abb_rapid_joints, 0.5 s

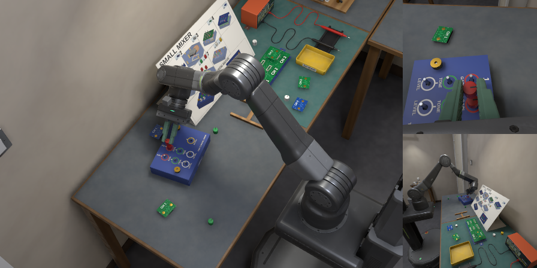R joints 4 56 61 47 83 59, 628 79 112, -16 74 -65, 98 21 0, 17. Torso joints 450. Base. Camera -75 752 1652, 34 -41 -85, -83 -56 -6
MoveAbsJ [4.0,56.2,60.9,47.0,83.5,59.2], vmax, fine, tool0;
g_MoveTo 16.9;
Set_torso [449.9];
Set_base [0.0,0.0,0.0];

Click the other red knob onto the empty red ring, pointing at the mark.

MoveAbsJ [2.5,56.3,62.1,47.8,81.5,59.3], vmax, fine, tool0;
g_MoveTo 0.0;
